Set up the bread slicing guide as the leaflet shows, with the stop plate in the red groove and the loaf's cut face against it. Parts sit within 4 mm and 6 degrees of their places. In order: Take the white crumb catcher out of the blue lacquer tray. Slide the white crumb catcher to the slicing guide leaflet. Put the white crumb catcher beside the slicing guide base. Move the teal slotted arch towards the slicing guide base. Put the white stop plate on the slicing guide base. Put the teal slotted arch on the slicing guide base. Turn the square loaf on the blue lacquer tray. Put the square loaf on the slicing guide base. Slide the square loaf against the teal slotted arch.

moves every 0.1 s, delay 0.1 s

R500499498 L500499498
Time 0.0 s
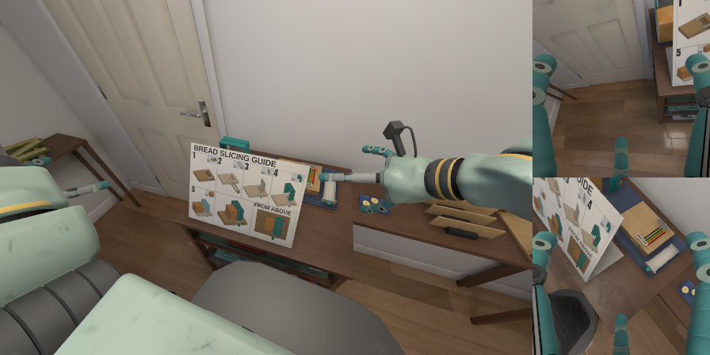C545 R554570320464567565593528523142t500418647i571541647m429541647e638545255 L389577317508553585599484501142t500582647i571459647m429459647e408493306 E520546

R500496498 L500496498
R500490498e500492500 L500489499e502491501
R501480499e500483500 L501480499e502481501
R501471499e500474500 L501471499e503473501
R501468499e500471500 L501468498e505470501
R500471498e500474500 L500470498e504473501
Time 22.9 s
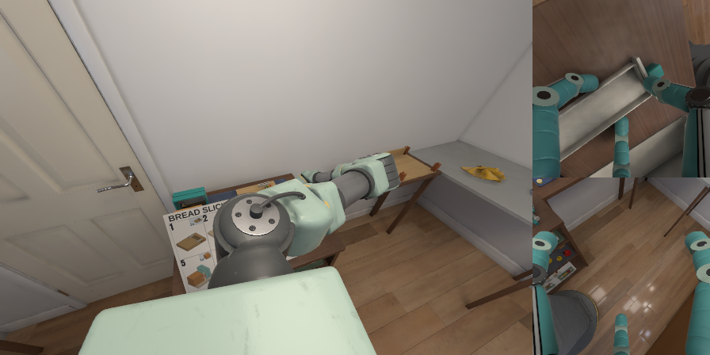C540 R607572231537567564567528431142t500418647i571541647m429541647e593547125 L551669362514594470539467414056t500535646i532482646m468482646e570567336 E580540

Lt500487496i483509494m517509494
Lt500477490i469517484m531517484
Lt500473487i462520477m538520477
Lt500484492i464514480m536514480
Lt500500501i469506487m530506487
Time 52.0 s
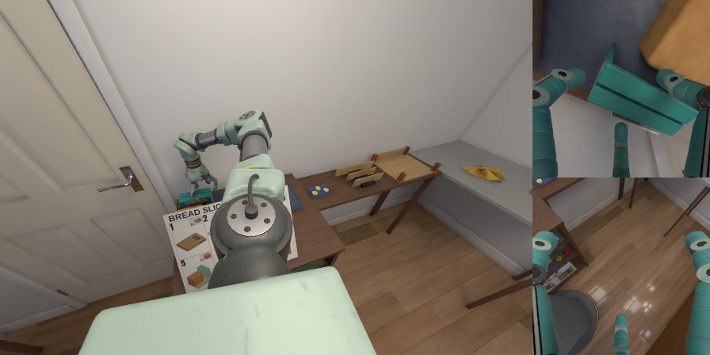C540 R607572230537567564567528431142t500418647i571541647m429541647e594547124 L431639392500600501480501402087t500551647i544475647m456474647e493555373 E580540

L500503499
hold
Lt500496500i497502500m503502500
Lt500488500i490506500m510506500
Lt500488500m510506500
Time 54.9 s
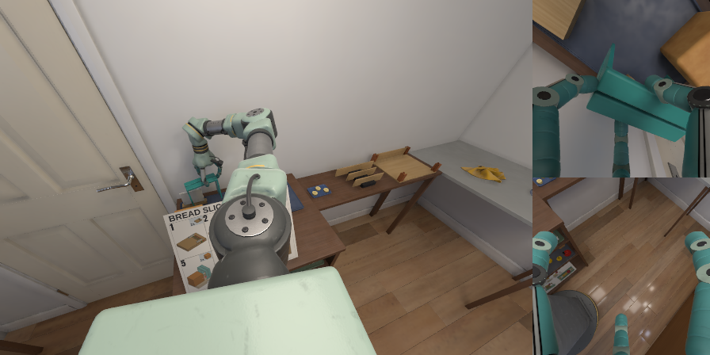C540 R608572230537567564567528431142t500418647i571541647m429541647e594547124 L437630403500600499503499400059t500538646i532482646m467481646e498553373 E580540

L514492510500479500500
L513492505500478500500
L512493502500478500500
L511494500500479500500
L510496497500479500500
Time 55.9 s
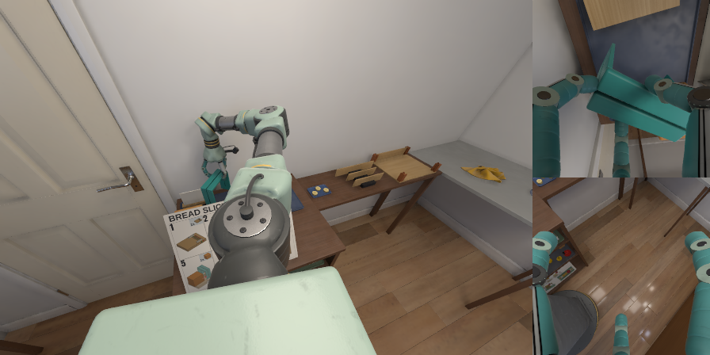C540 R607572230538567564567528431142t500418647i571541647m429541647e594547124 L449626407501600499568499427059t500538646i532482646m467481646e507552372 E580540

L502504488500478500500
L501506487499478500500
L499509486499479500500
L497511485499479501500
L496515485499479501500
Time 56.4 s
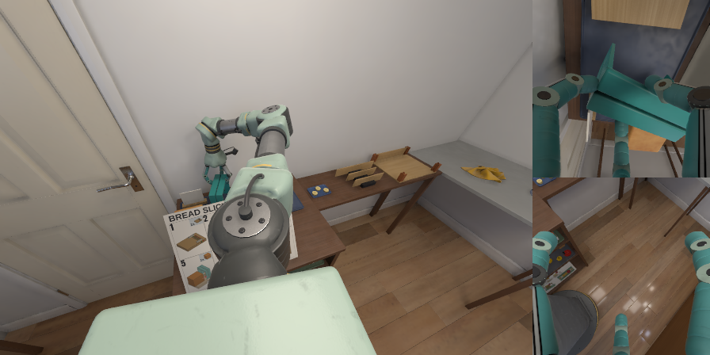C540 R607572230537567564567528431142t500418647i571541647m429541647e594547124 L450630402501600498589498454059t500538646i532482646m467481646e509551372 E580540

L495517486499480501500
L496516489500483500500
L496513492500488500500
L498507495500493500500
Li480513493m522517491
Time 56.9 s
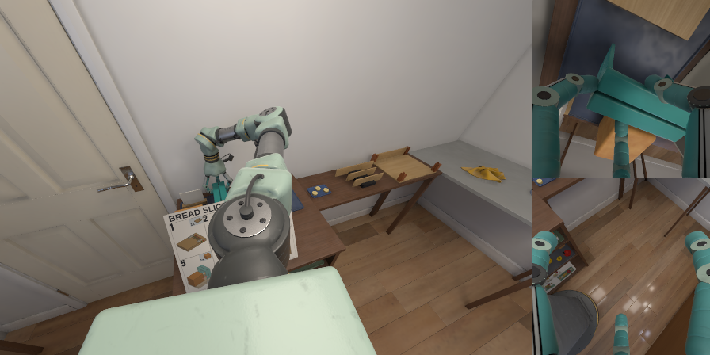C540 R607572230537567564567528431142t500418647i571541647m429541647e594547124 L449637397501600497598499480059t500538646i532482646m467481646e508552372 E580540

hold
hold
L499501500
L499504500
L499506500
L499506499
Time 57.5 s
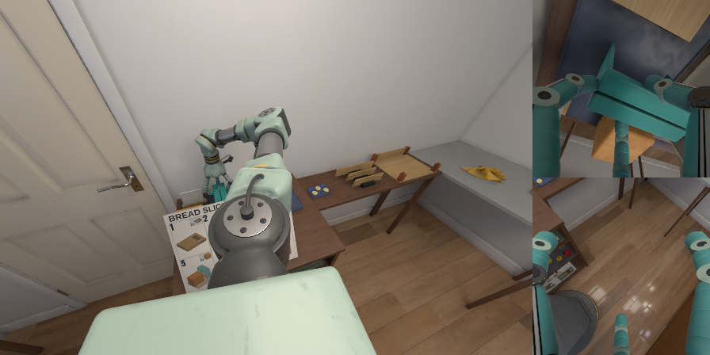C540 R607572230537567564567528431142t500418647i571541647m429541647e594547124 L449638397501600497598499481059t500538646i531482646m466481646e507553372 E580540

L500506499
L500506499t500485496i485510495m517513494
Lt500495499i495503499m506504499
Lt500501500i501500500m499500500
Lt500502500i502499500m498499500
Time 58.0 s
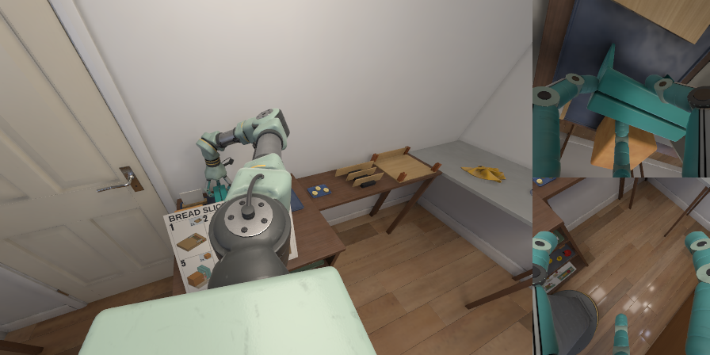C540 R607572230537567564567528431142t500418647i571541647m429541647e594547124 L449642397501600497598499481060t500539646i532482646m466481646e506554372 E580540

Lt500503500i502499500m498499500
Lt500503500i503498500m497498500
Lt500507500i508495500m493496500
L499499498m495496500
hold
hold
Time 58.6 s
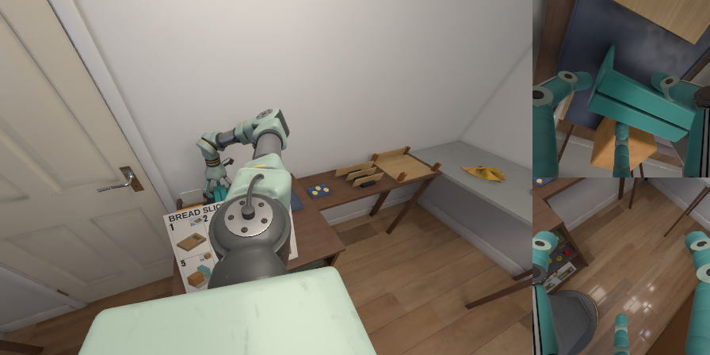C540 R607572230537567564567528431142t500418647i571541647m429541647e594547124 L449642397501600497598499481074t500546646i538478646m460478646e506554372 E580540

Li501499501
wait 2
L499491499
L499483500t500496501i496502500m504502501
L498474500501500501500t500488501i490506500m510506501
L495472500502500502500t500488500i490506500m510506500
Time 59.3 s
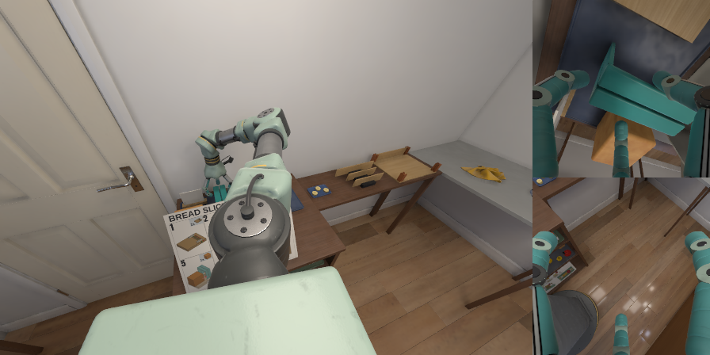C540 R607572230537567564567528431142t500418647i571541647m429541647e594547124 L449640397501600497598499481079t500547646i541476647m459476646e507553372 E580540

L480475501504500505500t500487500i490506500m511506500
L464482504505500507500t500487500i489506500m511506500
L448492507504500509500t500495500i495503500m505503500
L442502509501500509500t500494498i491505497m508505497
L442512509498500508500t500497500i497502500m503502500
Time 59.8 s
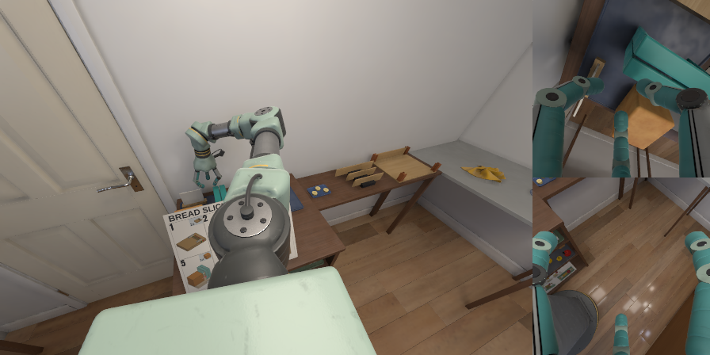C540 R607572230537567564567528431142t500418647i571541647m429541647e594547125 L435631400491600503598509481043t500528647i526485647m474485647e503552373 E580540

L449518508496499506500t500494498i494504498m506504498
L463519505496499504500t500489496i487508495m513508495
L478515502497500503500t500498500i498501500m502501500
L491509500t500495499i494503498m506503498
L498503499500500501500t500506502i506496503m493496503
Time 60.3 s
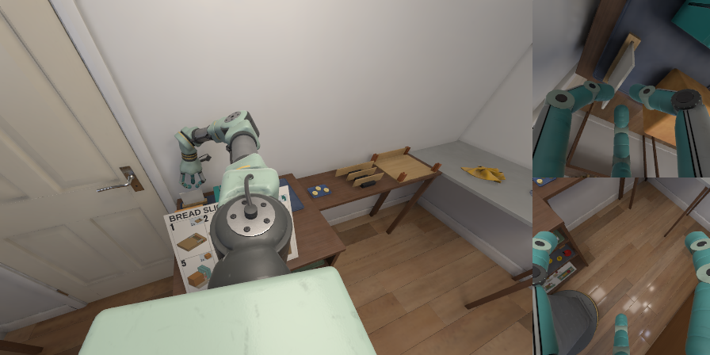C540 R608572230538567564567528431142t500418647i571541647m429541647e595547124 L417639402483599497597516481022t500520645i516491644m484491644e484555371 E580540

Lt500505502
hold
hold
hold
hold
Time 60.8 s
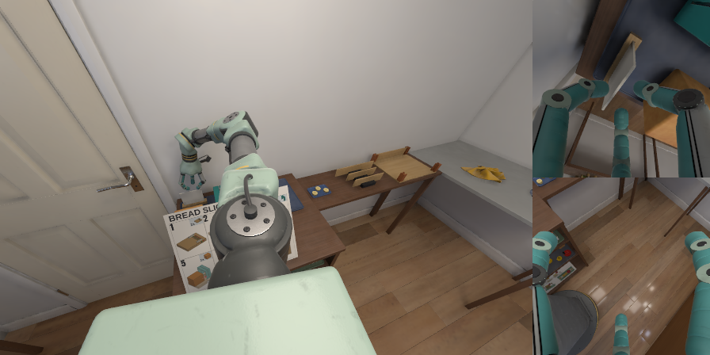C540 R608572230537567564567528431142t500418647i571541647m429541647e594548124 L416639402483598497597516481033t500524647i521488646m478488646e482555371 E580540

L494502497
L489506495
L488513495500499500500
L490518497
L493521498
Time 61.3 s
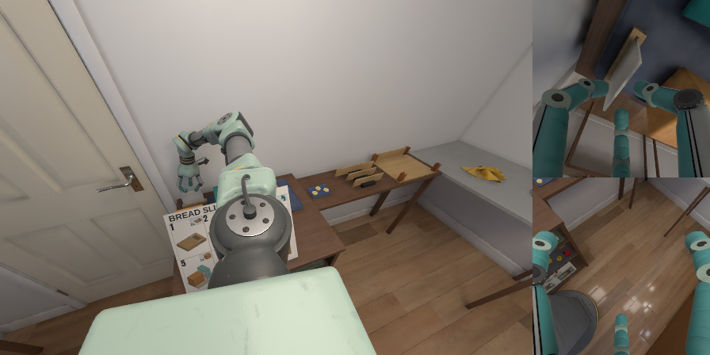C540 R608572230537567564567528431142t500418647i571541647m429541647e594547124 L414642401483598497597516481033t500524647i521488646m478488646e479556371 E580540

L495519498
L497516499
L497513499
hold
hold
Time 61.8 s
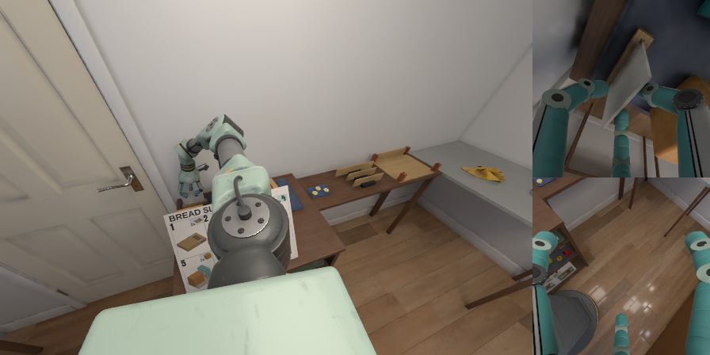C540 R608572230537567564567528431142t500418647i571541647m429541647e594548124 L412651401483598496597516482033t500524647i521488646m478488646e472558369 E580540

L499499499
Lt500496500i497502501m503501501
Lt500495500m503502501
Lt500495500i496503500m504502500
Lt500495500i495503500m505503500
Lt500495500i495503500m505503500
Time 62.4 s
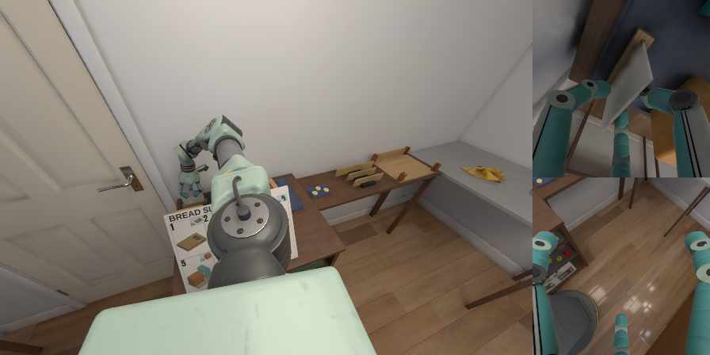C540 R608572230537567564567528431142t500418647i571541647m429541647e594548124 L412652401483598496597516482026t500520647i518489647m481489647e471558368 E580540

Lt500495500i495503500m505503500
Lt500495500i495503500m505503500
Lt500495500i495503500m505503500
Lt500495500i495503500m505503500
Lt500495499i494503499m505503499
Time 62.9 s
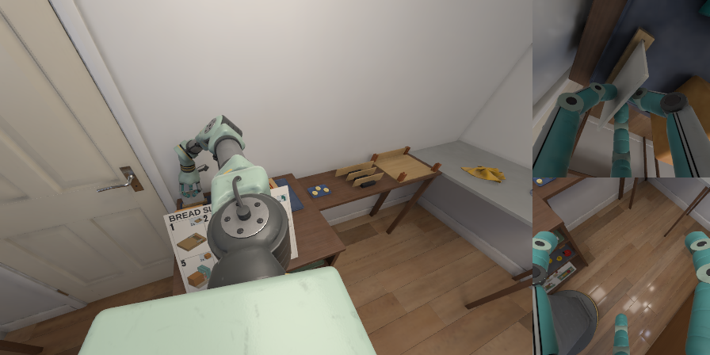C540 R608572230537567564567528431142t500418647i571541647m429541647e594548124 L412652401483598496597516482011t500513647i512493647m487493647e471558368 E580540

Lt500499499i499501499m506503499
Lm506503499
Lt500498499i496503498m502501499
Lt500489495i483509491m513507492
Lt500480488i472516480m523513481
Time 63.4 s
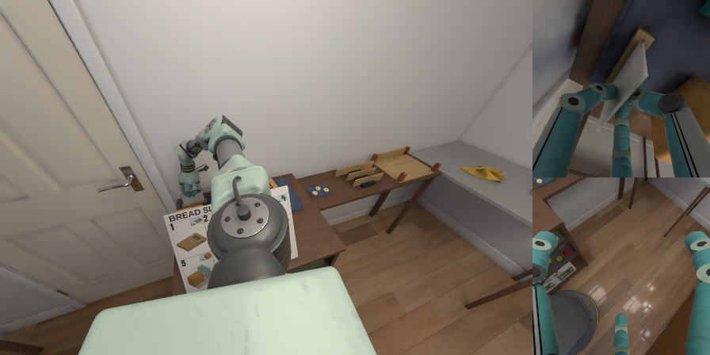C540 R608572230537567564567528431142t500418647i571541647m429541647e594548124 L412652401483598496597516482005t500510646i512494648m493497647e471558368 E580540

Lt500475483i466519471m530516473
L500497498
L499492499499500500500
L499486500498500499500t500477485
L499482500498500499500
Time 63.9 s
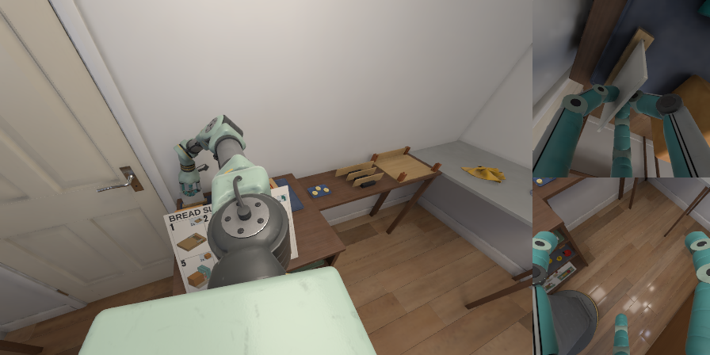C540 R608572230537567564567528431142t500418647i571541647m429541647e594547124 L412651401483598496597516482000t500507645i509494647m495498645e471558368 E580540

L499481499
L499486498499500500500
Li468520471
hold
hold
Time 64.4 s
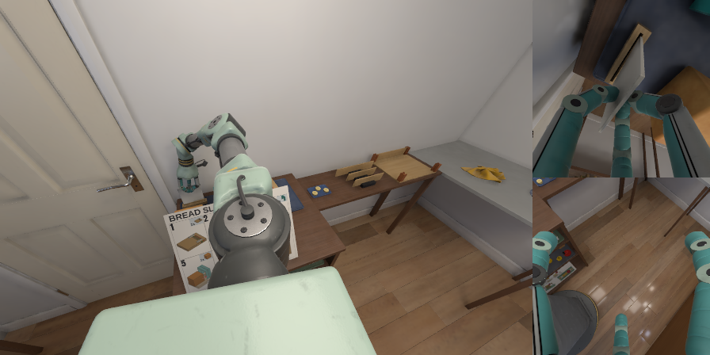C540 R608572230537567564567528431142t500418647i571541647m429541647e594548124 L411645401483598494597515481000t500507645i509494647m494498645e473557369 E580540

L503494501500503499500t500477484
L508489503501507498500
L519482509502513497500
L530477514502517496500
L542475519502520496500
L548475521502522496500
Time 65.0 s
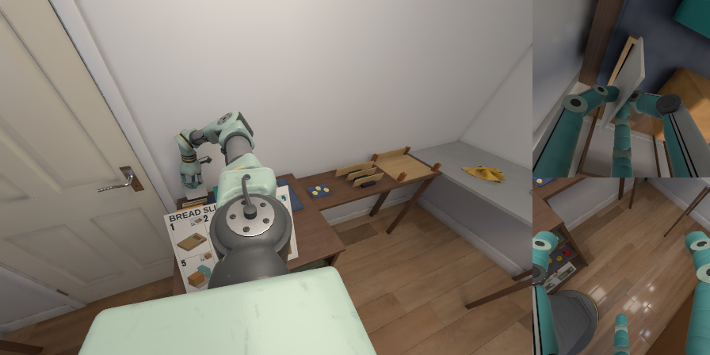C540 R608572230538567564567528431142t500418647i571541647m429541647e595548124 L418640405486599498594512468000t500507645i509494647m494498645e481556371 E580540

L553476520503522496500
L554478519503522496500
L556480516504522496500
L556483513504522496500i468520472
L556487510505522496500
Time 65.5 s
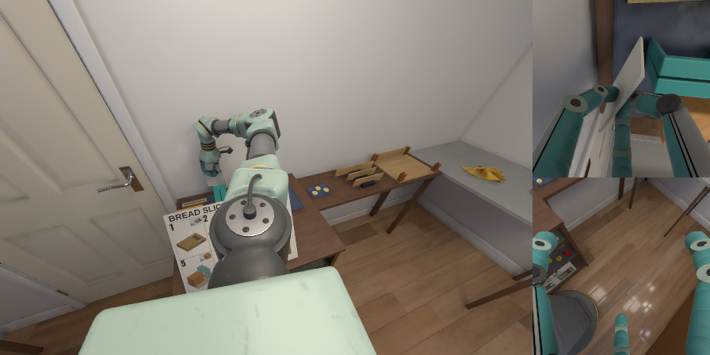C540 R607572230537567564567528431142t500418647i571541647m429541647e594547124 L442630415492600506578510438000t500507645i509494647m494499645e502554373 E580540

L556491507505522497500
L556495503506522497500
L555498501506521498500
L553502500507521498500
L552506499507521498500
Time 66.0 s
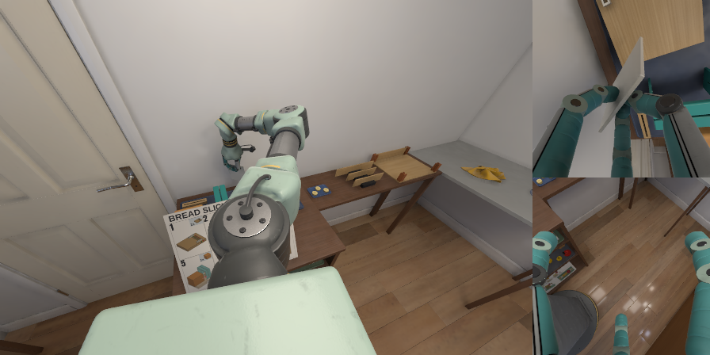C540 R607572230538567564567528431142t500418647i571541647m429541647e594547124 L468627419501599516553514416000t500507645i509494647m494499645e522550369 E580540

L550510499507522499500
L549513500507522500500
L546517501507521500500
L544519501508521501500
L540522502508521501500
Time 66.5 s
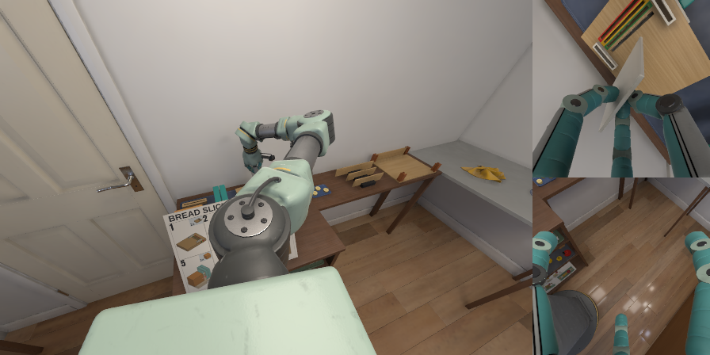C540 R607572230537567564567528431142t500418647i571541647m429541647e594547124 L492632420509596526521523405000t500507645i509494647m494499645e538552363 E580540

L535523502508520501500
L523521501507516501500
L513516500505511501500
L504508499503506501500
L501502499
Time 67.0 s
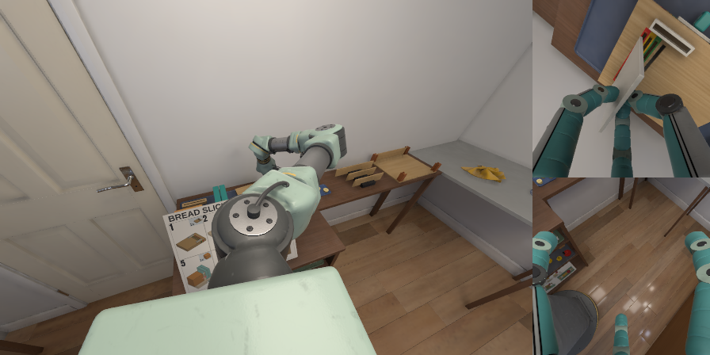C540 R607572230537567564567528431142t500418647i571541647m429541647e594547124 L506642421515593533494534406000t500507645i509494647m494499645e545560359 E580540

hold
hold
hold
L500497498501501500500
L500500498
L499502498
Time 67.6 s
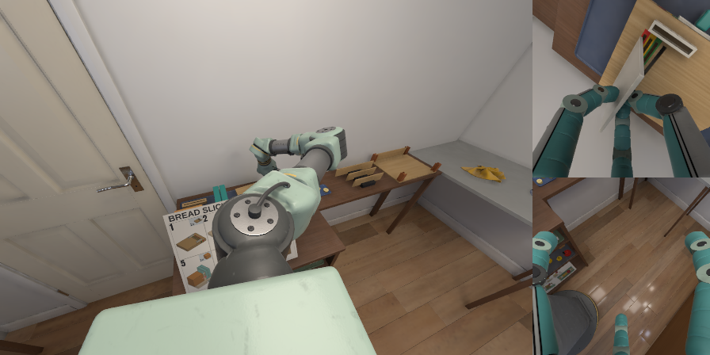C540 R607572230537567564567528431142t500418647i571541647m429541647e594547124 L507643421515593534491535407000t500507645i509494647m494499645e546561359 E580540

L499504498
L498502498
L498501498
hold
L498499498
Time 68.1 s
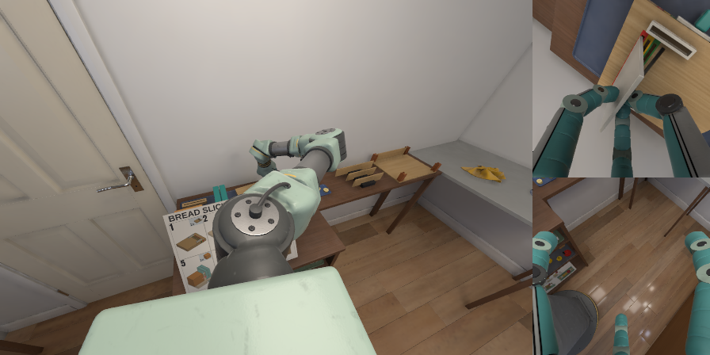C540 R607572230537567564567528431142t500418647i571541647m429541647e594547124 L507645421516593534491536407000t500507645i509494647m494499645e546562359 E580540

L499499497499500501500
L500498498498500503500
L503498500497500506500
L506497501497500508500
L507498501496500509500
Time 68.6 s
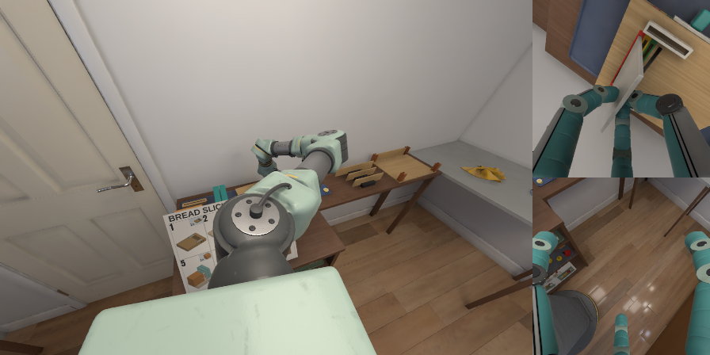C540 R607572230537567564567528431142t500418647i571541647m429541647e594547124 L507645420511594532489533406000t500507645i508494647m494499645e547563358 E580540

L507499502496500508500
L506499502496500508500
L506501503496500507500
L505502503496500506500
L502503503496500504500
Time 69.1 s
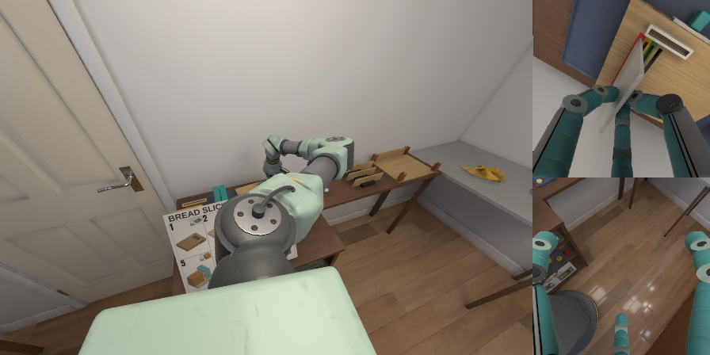C540 R607572230537567564567528431142t500418647i571541647m429541647e594547125 L510646422500597526486526404000t500507645i508494647m494499645e551566355 E580540

L501503503496500502500
L499503502496500501500
L499503501
hold
L500499499500500499500
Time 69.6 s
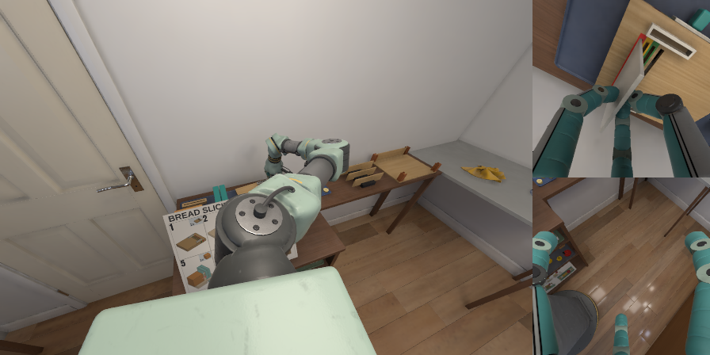C540 R607572230537567564567528431142t500418647i571541647m429541647e594547124 L511648423496598520485519403000t500507645i508494647m494499645e549568356 E580540

L500498499
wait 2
Lt500488493i482511488m516508489
Lt500500501i499500500m501500500
Lt500501500i501499500m499499500
L499499499t500502500i502499500m498499500
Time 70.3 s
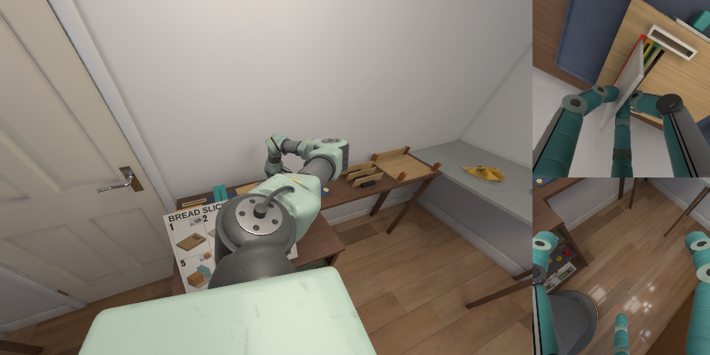C540 R607572230537567564567528431142t500418647i571541647m429541647e594547124 L511648423497598520485519403001t500508646i509494648m494498646e548568356 E580540

Lt500503499i502499499m497499499
Lt500508500i506497499m493495500
Lt500508501i507497499m492494501
Lt500506501i505498500
Li502500500m496497501
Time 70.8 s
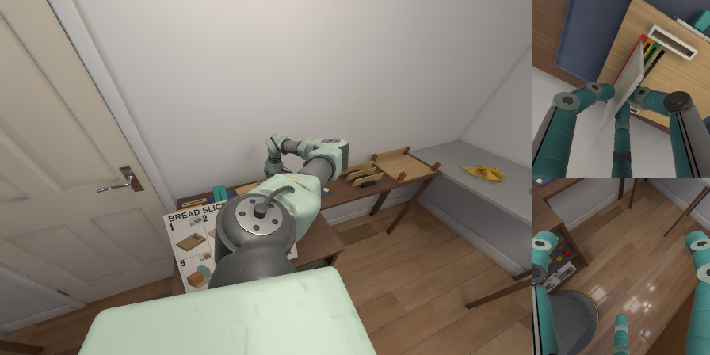C540 R607572230537567564567528431142t500418647i571541647m429541647e594547124 L511648423497598520485519403013t500514646i514491647m488495646e548568356 E580540

Lt500502500
hold
Lm500499500
Li499500500
hold
hold
